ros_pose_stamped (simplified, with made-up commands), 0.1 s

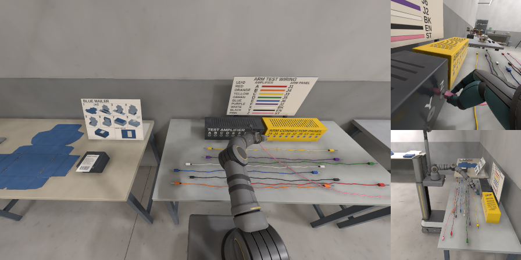R 672 -258 57, 64 -4 -77, -6 -100 0, 0, tips 13 31 104, 13 49 105, 6 38 53. Base. Camera 21 161 761, 71 2 -70, 3 -100 0
pose: {position: {x: 0.6722, y: -0.2580, z: 0.0574}, orientation: {x: 0.940, y: -0.030, z: 0.341, w: 0.012}}
gripper: {position: 0.0000}
thumb: {thumb_x: 0.0131, thumb_y: 0.0312, thumb_z: 0.1042}
index: {index_x: 0.0132, index_y: 0.0494, index_z: 0.1051}
middle: {middle_x: 0.0055, middle_y: 0.0379, middle_z: 0.0534}
base: {forward: 0.0000, left: 0.0000, turn_left: 0.000}

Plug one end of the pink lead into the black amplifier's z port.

pose: {position: {x: 0.6763, y: -0.2562, z: 0.0573}, orientation: {x: 0.939, y: -0.042, z: 0.341, w: 0.016}}
thumb: {thumb_x: 0.0183, thumb_y: 0.0565, thumb_z: 0.0924}
index: {index_x: 0.0186, index_y: 0.0240, index_z: 0.0925}
middle: {middle_x: 0.0055, middle_y: 0.0379, middle_z: 0.0524}
base: {forward: 0.0000, left: 0.0001, turn_left: 0.000}
